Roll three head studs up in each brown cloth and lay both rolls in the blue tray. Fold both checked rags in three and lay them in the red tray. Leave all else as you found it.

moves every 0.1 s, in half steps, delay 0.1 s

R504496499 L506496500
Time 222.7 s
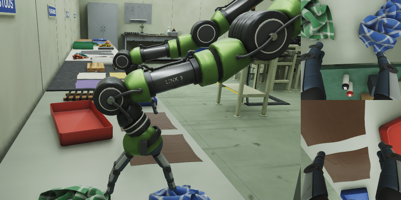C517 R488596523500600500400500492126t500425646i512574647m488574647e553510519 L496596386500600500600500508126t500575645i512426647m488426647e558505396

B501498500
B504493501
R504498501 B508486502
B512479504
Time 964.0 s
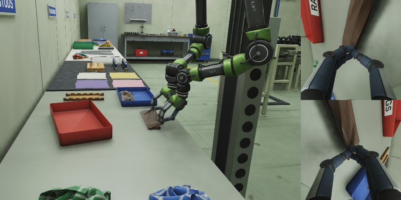C517 R506615595431572493428431504000t500494645i512502646m488503647e577527664 L516615550435572478564569533000t500508644i512500645m488499646e610527521

R516506503501500504500 L518506504499500504500
R514504502 L514504502
L510502501497500501500
hold
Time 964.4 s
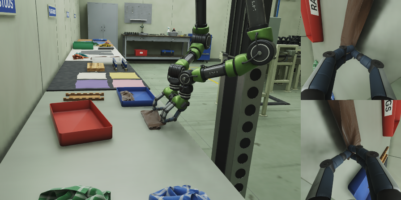C517 R509616595430571493429430504000t500494645i512502646m488503647e576527666 L519616551433571477563570533000t500508644i512500645m488499646e611526518

L502500501
hold
hold
R500498500502502501500
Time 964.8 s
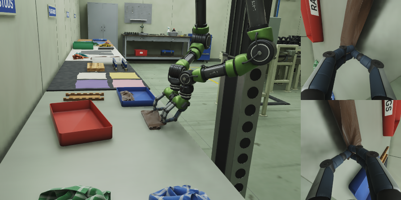C517 R509616595430571493429430504000t500494645i512502646m488503647e576527666 L519616551433571477563570533000t500508644i512500645m488499646e611526518

hold
L500502500
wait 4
R502502501501500498500t500519490i500485492m500484492 L502502501t500483491i500510494m500512493
R504504501t500507495i500496496m500495496 L502504501498498499500t500493496i500500498m500502497
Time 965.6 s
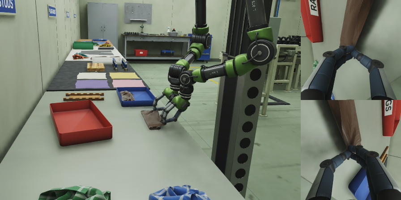C517 R509616595429570493429429504000t500494645i512502646m488503647e576527666 L519616551433571477563570533000t500508644i512500645m488499646e611526518

R506506502t500494499i500509499m500508499 L504506501t500504500i500488501m500490500
R506508500501500498500t500489501i500512500m500512500 L504506501t500509502i500486502m500487501
Rt500488502i500514501m500514501 Lt500511503i500485503m500486502
Ri500509501m500508501 Lt500507502i500492501m500491501
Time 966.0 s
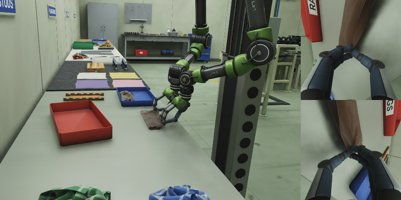C517 R509617595430571493429430503002t500489644i512508645m488509646e576527666 L519617551433571477563570533003t500511644i512491645m488492645e611526518

Rt500498500i500504500 Lt500502500i500497500m500497500
hold
hold
hold
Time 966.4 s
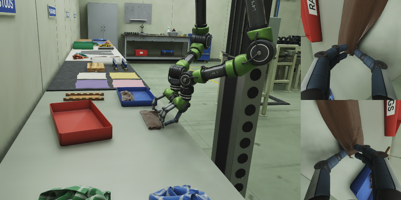C517 R510617595431572492428431504016t500483645i512516646m488516647e576527666 L519617551433571477563570533016t500517645i512484646m488484646e611526518

hold
R503500503502500501500 L508500503501500498500
R509500505 L518498504503502497500
R515500507 L528498505
R519498506500498500500 L534494501504506499500
R522498505 L534482486504514499500
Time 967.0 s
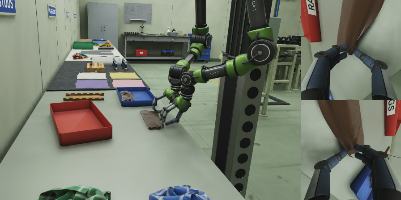C517 R511617596430571493428430503016t500483645i512516646m488516647e576526667 L522617552434572479564569533016t500517645i512484646m488484646e613525516

R522498505498498499500 L530468468505522497500
R520498504498498499500 L525454449503528497500
R518496504497498501500 L519448437501532496500
R516492501497496501500 L512456437499536496500
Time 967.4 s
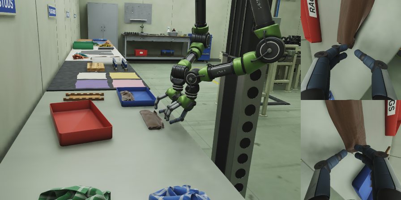C517 R514617596431572491428431503016t500483645i512516646m488516647e576526669 L526613548433573486568568529016t500517645i512484646m488484646e620523516

R515488501499496504500 L504466442499540496500
R511476497500494506500 L498476449497542497500
R511466493499494508500 L495482452497542497500
R509462490501492511500 L490486454497542497500
